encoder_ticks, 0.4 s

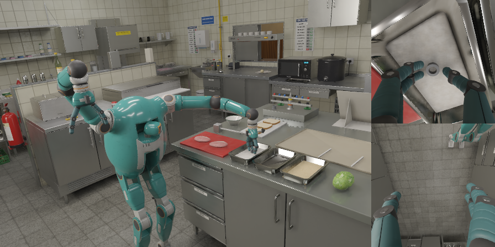R joints -3 147 14 63 -37 105 85, 386 -456 442, 0 0 -100, 0 100 0, 126, tips 0 -75 146, 12 74 147, -12 74 147. L joints 71 71 -60 63 -91 83 -22, 541 479 34, 0 0 -100, 87 -49 0, 37, tips 0 28 146, 12 -26 147, -12 -26 147. Torso joints 470. Base. Camera 1518 -891 792, -72 62 -32, 67 74 -9
2015,3717,2205,2768,1632,3248,3017,126,0,-75,146,12,74,147,-12,74,147,2851,2852,1363,2768,1014,2997,1798,37,0,28,146,12,-26,147,-12,-26,147,470,0,0,2048

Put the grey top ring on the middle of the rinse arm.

2014,3718,2206,2767,1633,3248,3017,126,0,-75,146,12,74,147,-12,74,147,2848,2850,1362,2765,1013,2992,1797,32,0,23,146,12,-22,146,-12,-22,146,470,0,0,2048
